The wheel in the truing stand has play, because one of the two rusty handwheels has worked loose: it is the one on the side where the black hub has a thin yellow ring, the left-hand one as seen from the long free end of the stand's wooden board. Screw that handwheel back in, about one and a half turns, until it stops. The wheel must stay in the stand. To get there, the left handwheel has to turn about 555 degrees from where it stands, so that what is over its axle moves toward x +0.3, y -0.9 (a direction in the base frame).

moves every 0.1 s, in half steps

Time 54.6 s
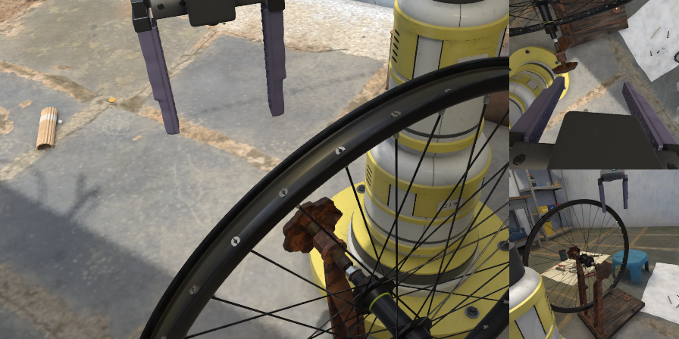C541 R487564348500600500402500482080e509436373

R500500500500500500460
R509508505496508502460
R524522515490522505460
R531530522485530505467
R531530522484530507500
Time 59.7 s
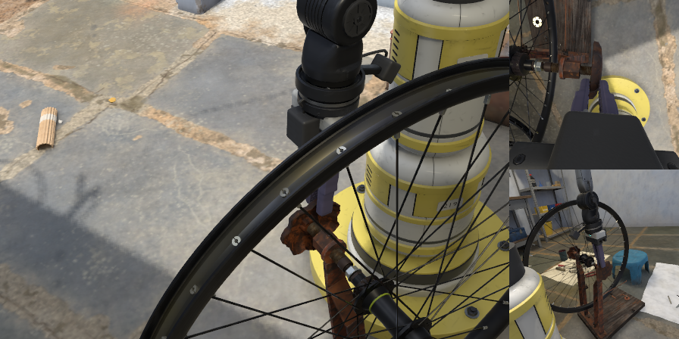C541 R509613367495600497451501587012e517478376

R475500487510500483500
R480504487509500482500e450506474
R481504488510500483500e460512485
R478510489513498480500
R473518486516498474500
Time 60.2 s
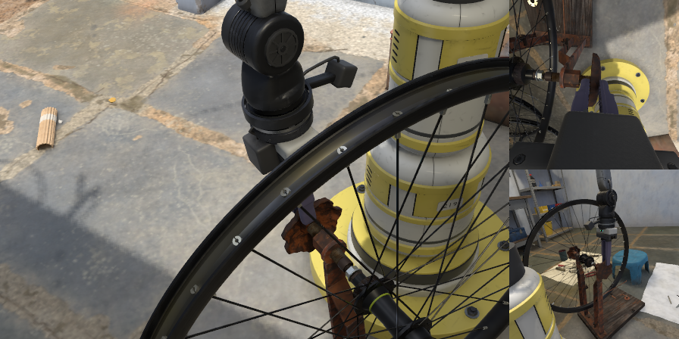C541 R504614364515599508451501587012e504480370

R475524487518500471500
R480530490519500469500
R488532493516500470500
R493532496514500473500
R498530499511500478500
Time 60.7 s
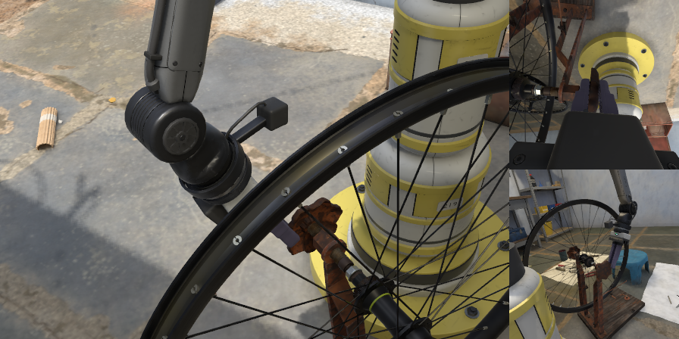C541 R500620362543587524451500587012e501504374

R499520502507500488500
R501510503502500497500
hold
hold
R501506503500500500519
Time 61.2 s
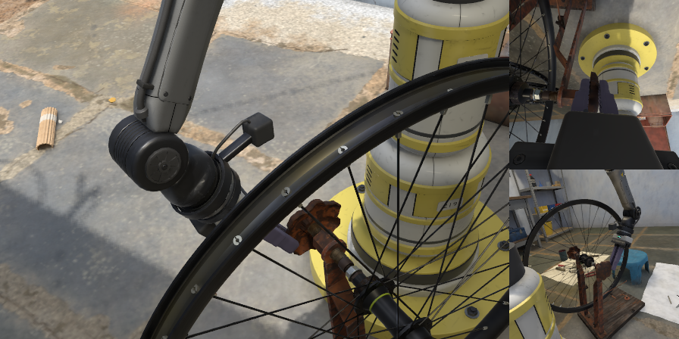C541 R500622362548584526451500587012e503512377

hold
R502504501
hold
R501496498497500505500
R500486500492500514500
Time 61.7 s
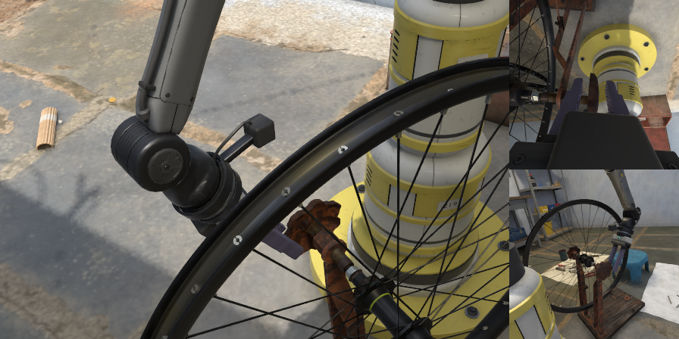C541 R500622362546585526451500587031e503511376

R500478500487500520500
R505474503486500527500
R510472506484500530500
R516474508482500533500
R520478510482500533500
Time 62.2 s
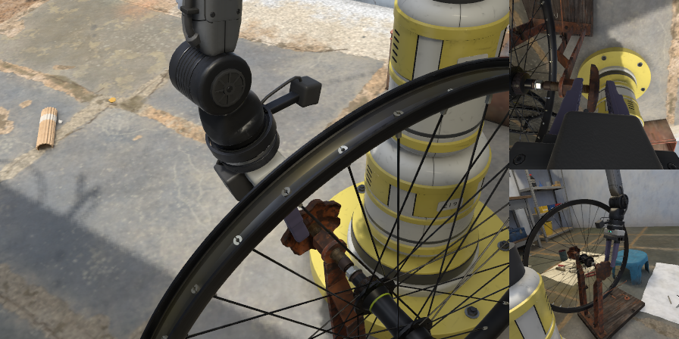C541 R502616363523597512451500587031e502485371

R520484510482500529500
R515492509486500522500
R514496508491500518500
R514498508492500516500
R514500508491500518500
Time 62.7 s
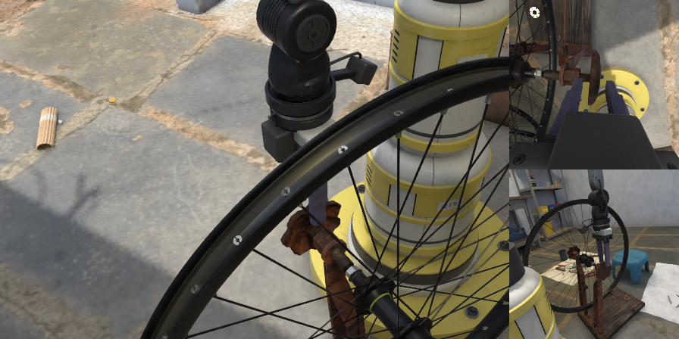C541 R506613366501600501451500587031e510478371

R515502509488500519500
R518506513488500519500
R520510513488500523500e550514519
R522516514485500528500e551526505
R520522513481500531500
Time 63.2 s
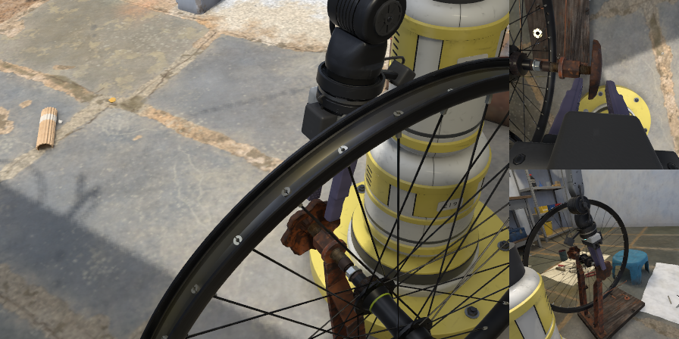C541 R511615369480597489451500587031e525481378

R517528510480500532500
R512530507482500533500
R505532503482500533500
R500526500483500527500
R500512500492500514500
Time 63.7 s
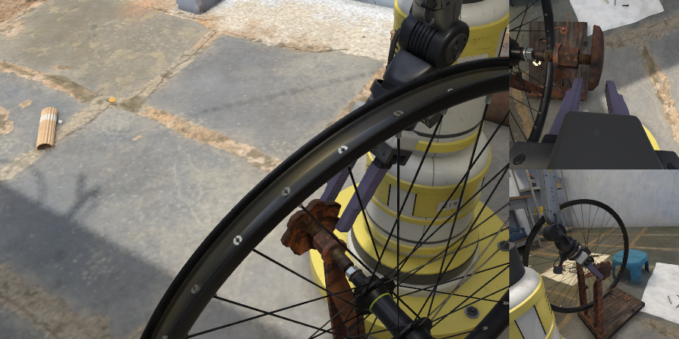C541 R514623370453584473451500587031e540498379

R500502500
hold
hold
R500500500500500500478
hold
hold
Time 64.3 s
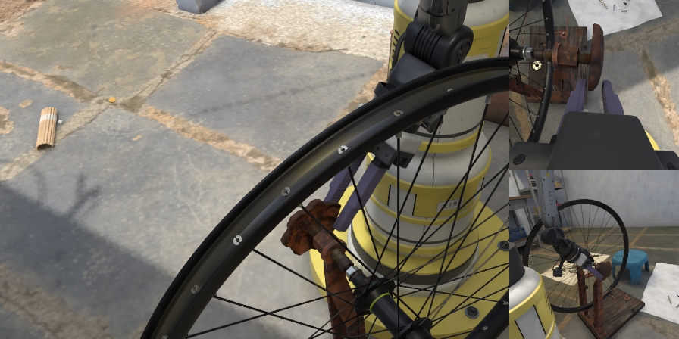C541 R514623370451583472451500587015e541499379

hold
hold
hold
R499494502503500495496
R499480502512500481504
R496468500518500471500
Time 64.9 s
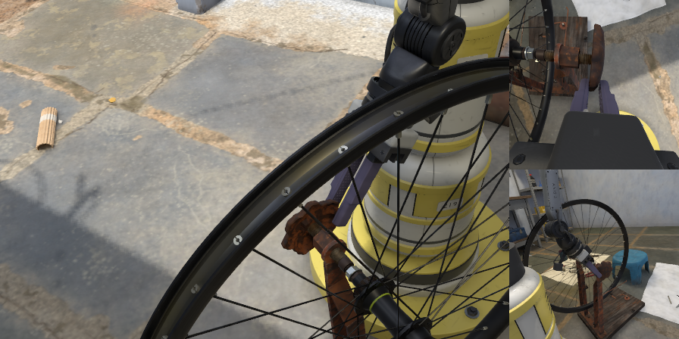C541 R514621370460589478451500587013e538495379

R489464495517500468500
R482466491516500470500
R475470487518500471500
R472478488517500473500
R472488488516500477500
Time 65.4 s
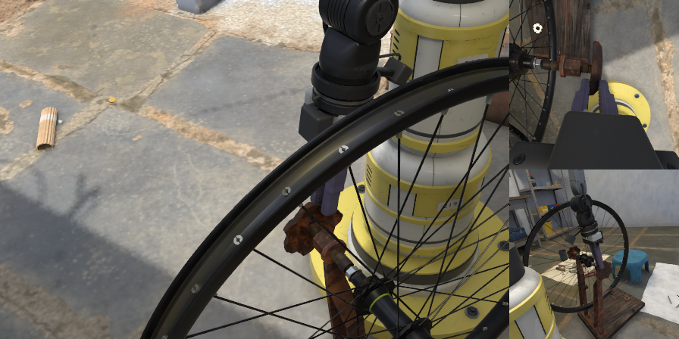C541 R510614368489599494451500587012e523479378

R476494490512500481500
R478496489510500483500
R478500489509500485500
R480502490508500486500
R480504490507500488500
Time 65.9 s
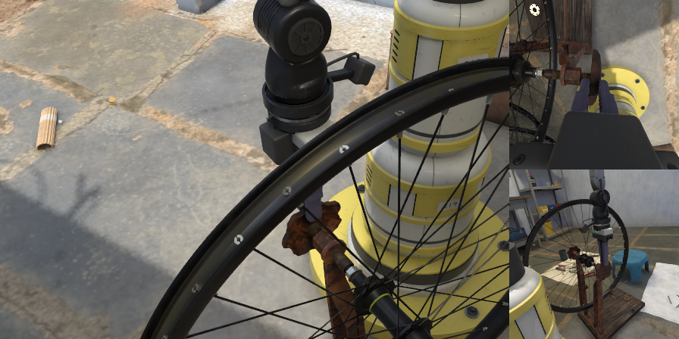C541 R506613365506600503451500587012e508478369

R484504492507500488500e468510487
R482510491508500484500
R475516487514500478500
R475524487516500470500
R478532489517500468500
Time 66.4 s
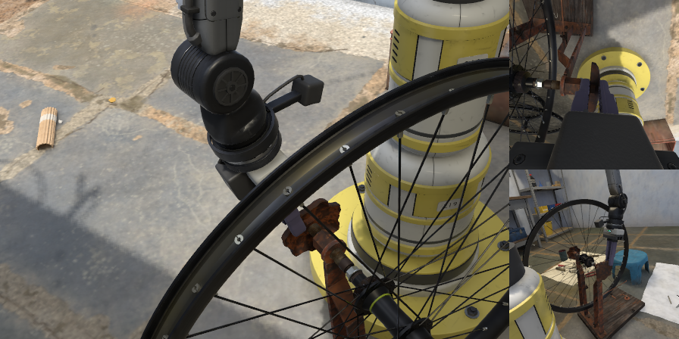C541 R501616362529594516451501587012e500486369

R485536493516500470500
R497534498516500474500
R500532500514500478500
R503522502509498485500
R502510504504500493500
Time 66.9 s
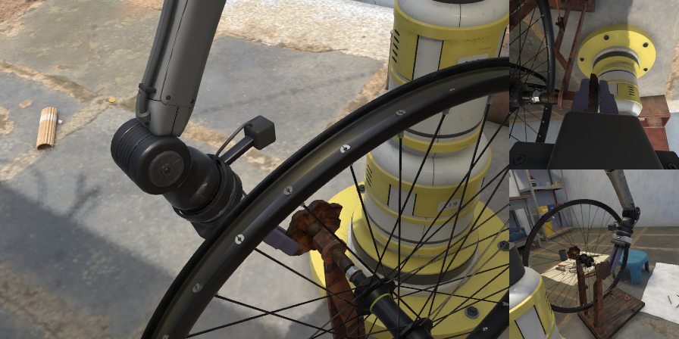C541 R500623361547584527450500587012e503513376

hold
hold
R502504504500500500518
hold
hold
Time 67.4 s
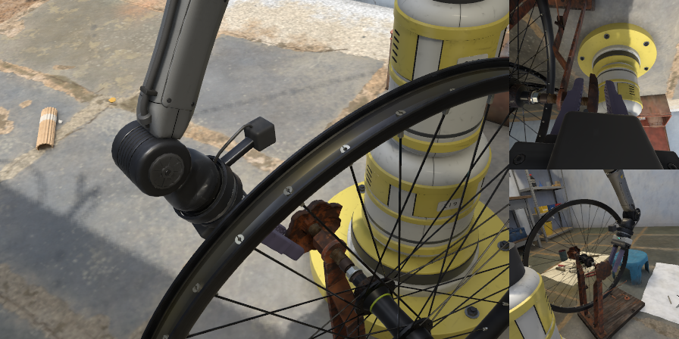C541 R500623362548584527451500587030e503514377

hold
hold
R499492497495500509500
R499482497490500517500
R500476500487500525500
R505474503485500528500
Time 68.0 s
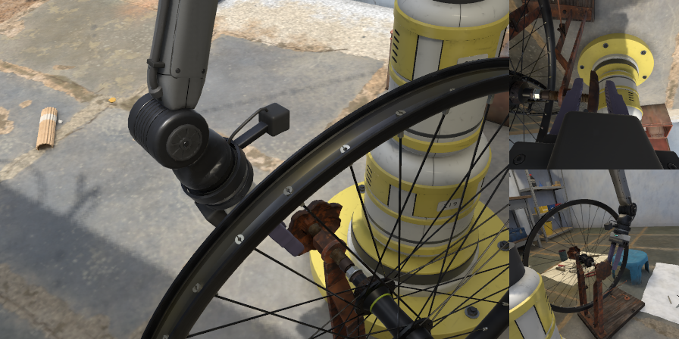C541 R500620362537590521451500587030e500499372

R510470506481500531500
R515472509480500532500
R520478510483500532500
R516486508487500525500
R511494505490500517500
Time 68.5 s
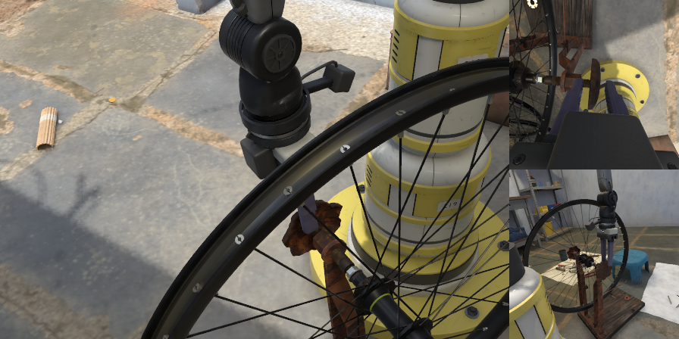C541 R504614364510599506451500587030e504479367

R510496506492500514500
R509496508493500515500
R510498506493500515500
R514500508492500514500
R517502510491500515500
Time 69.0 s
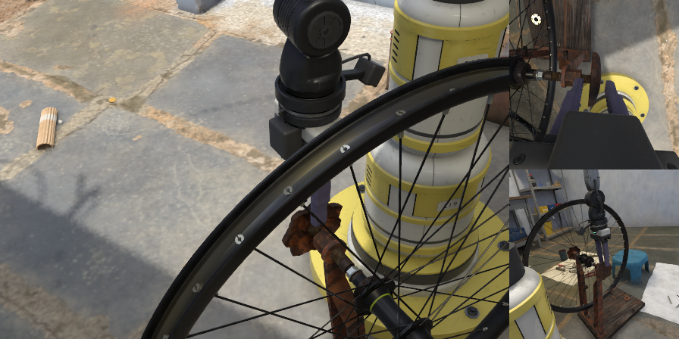C541 R507613365496600498451500587030e514478373

R519504512491500518500
R518506513490500520500e547512522
R520512513487500525500
R523518512481500531500
R520524513480500532500
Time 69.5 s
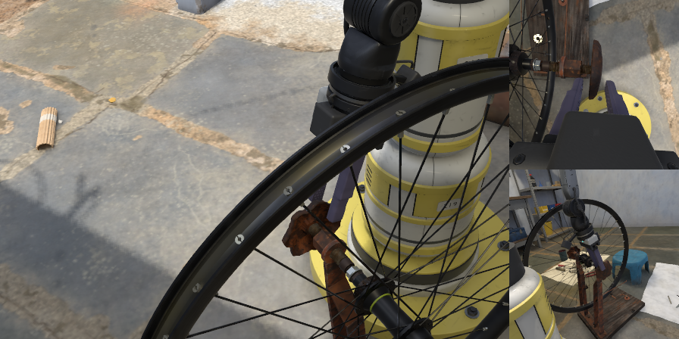C541 R512616368474596486451500587030e529483380

R515528509482500533500e552560492
R509530505482500533500e553570490
R505526503483500527500e547564500
R502514501491500515500
hold
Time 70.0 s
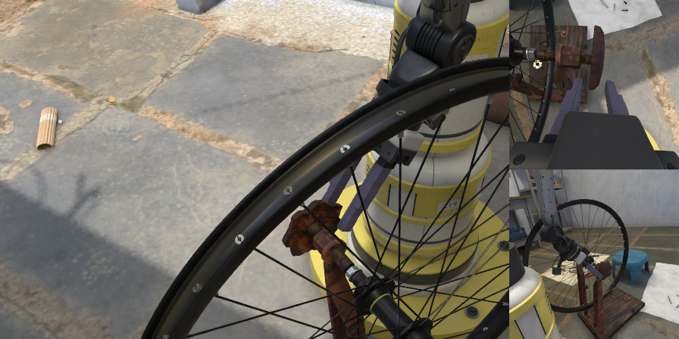C541 R514622370451583473451500587030e542498379

hold
hold
R501500503500500500479
hold
R500500500
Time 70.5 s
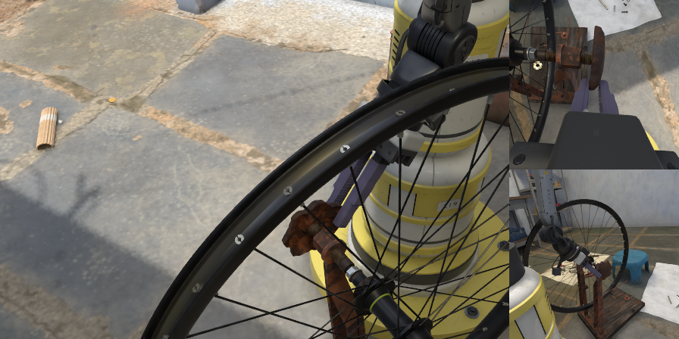C541 R514622370451583472451500587012e542498379

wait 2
R499500502500500500496
R498496499503500495500
R498484499512498481500
R495472497518498471500
R488466493516500470500
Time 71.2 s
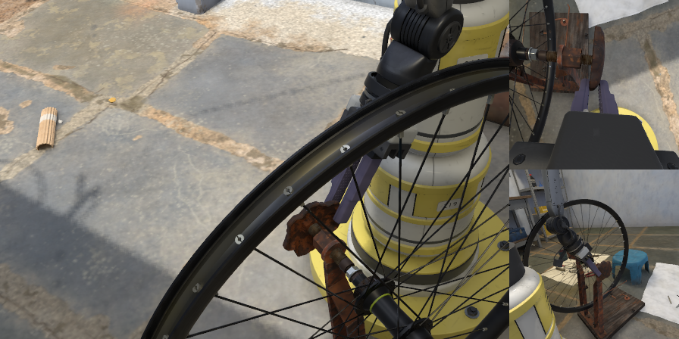C541 R514619370463591479451500587012e535490378

R480470490516500470500
R475474487518500471500
R472480485517500473506
R473488486514500478500
R477494488512500481500
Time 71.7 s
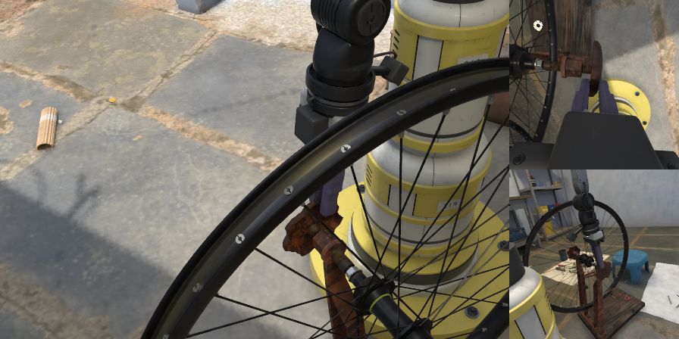C541 R510613367491599494451500587012e520478377

R478498489510500483500
R480500490509500485500
R482504491508498486500
R484504492507498488500
R486506492507500488500
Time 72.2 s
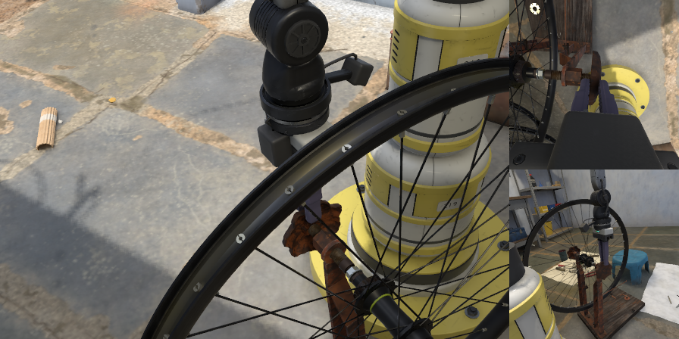C541 R506613365507600504451500587012e506478367

R485508491510500483500
R478514489513498475500
R475522487516500470500
R478528489519500469500
R485530493516498470500
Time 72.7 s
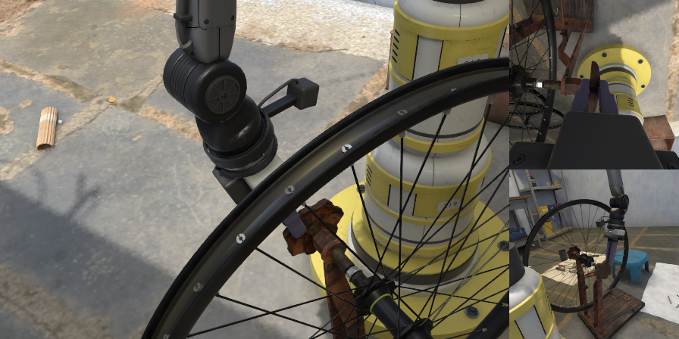C541 R501617362532593518451500587012e500490369

R492532498514500473500
R496530500513502475500
R501522503509500485500
hold
hold
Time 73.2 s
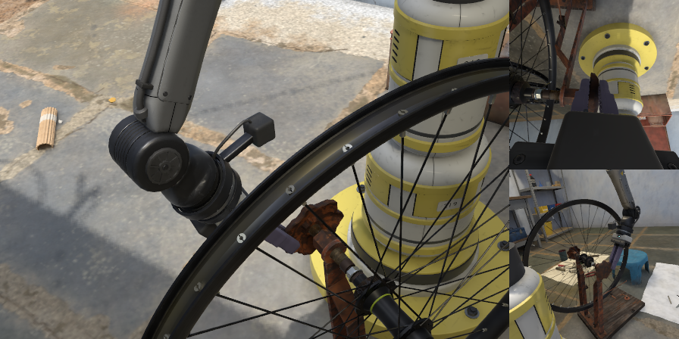C541 R500621361547584527451500587012e502511376

hold
R502504504500500500540
R502504504500500500540
R502504501500500500540
R501502498500500500540
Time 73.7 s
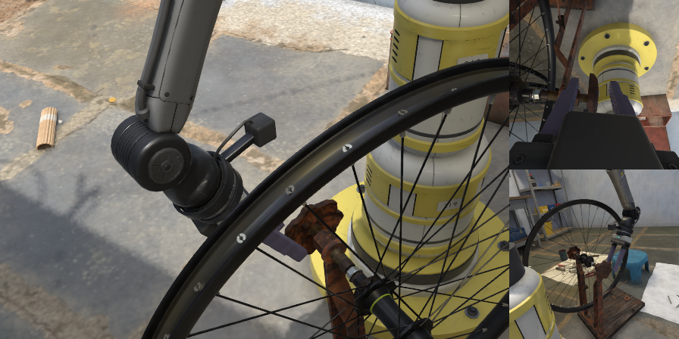C541 R500622362547584527451500587049e502511376

R501500498500500500531
hold
hold
hold
R497494498
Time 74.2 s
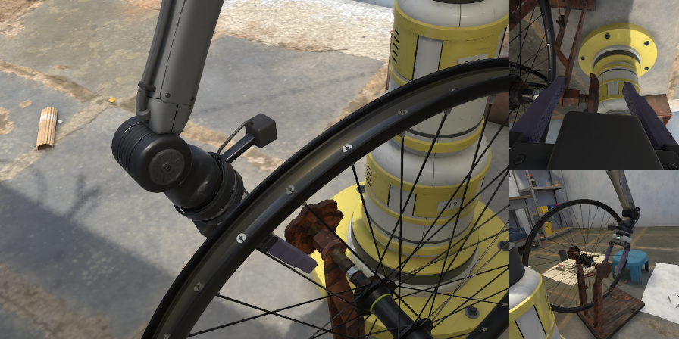C541 R500622362547584527451500587080e502512376

R485476493
R475456487
R467432482
R465418481
R470412484
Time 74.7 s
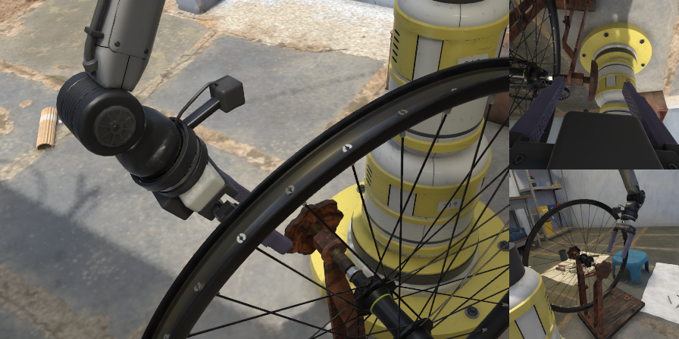C541 R493606357547584526451500587080e498499374

R478418489
R483432490
R488452493
R495476497
hold
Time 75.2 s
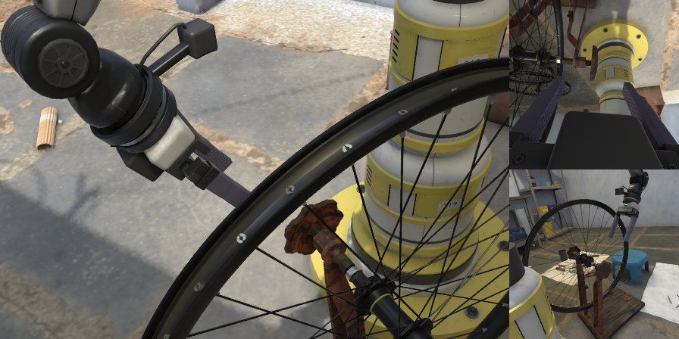C541 R489592356547584526451500587080e495485372

hold
hold
hold
hold
hold
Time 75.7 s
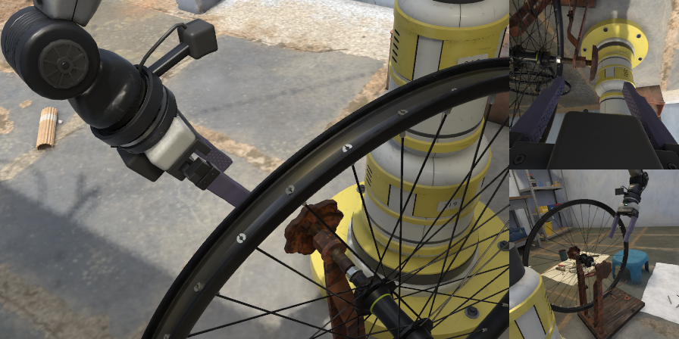C541 R489592355547584527451500587080e495485372

hold
hold
hold
hold
hold
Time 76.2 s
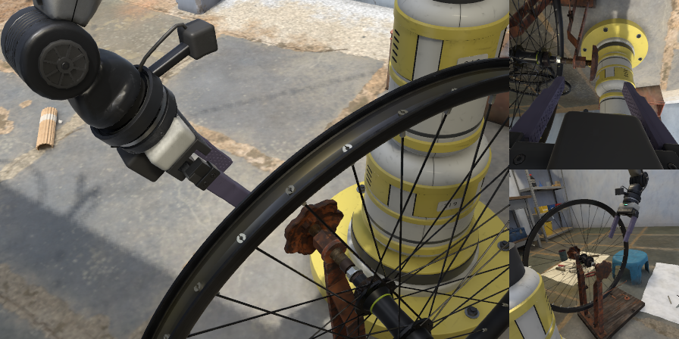C541 R489592355547584527451500587080e495485372

hold
hold
hold
hold
hold
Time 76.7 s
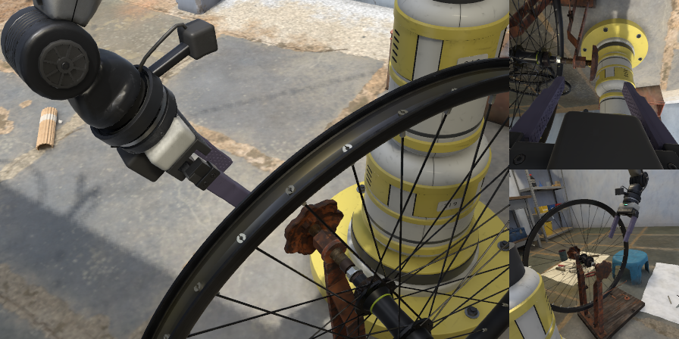C541 R489592355547584527451500587080e495485372

done
